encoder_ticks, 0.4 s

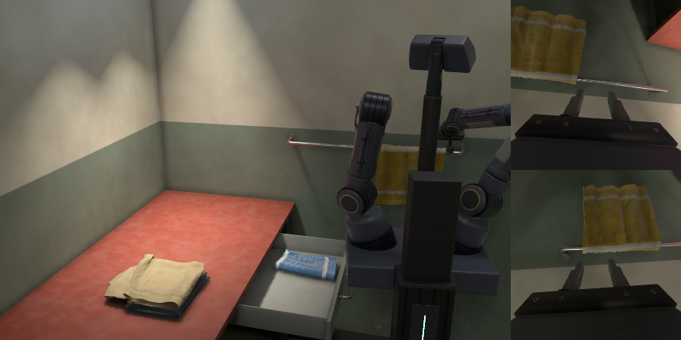R joints -39 -6 -7 123 -71 39 70, 452 -149 1231, 82 0 -57, 0 100 0, 46. L joints -121 30 -111 123 -4 17 15, 451 146 1230, 82 0 -57, 0 100 0, 46. Torso joints 582. Base. Camera -1575 309 1768, 94 14 -32, 14 -99 -2
1609,1982,1970,3445,1239,2496,2843,46,670,2388,790,3446,2000,2239,2214,46,582,0,0,2048

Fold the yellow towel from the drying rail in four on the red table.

1609,1982,1970,3445,1239,2497,2844,47,669,2388,789,3447,2000,2238,2214,46,582,-4,18,1976
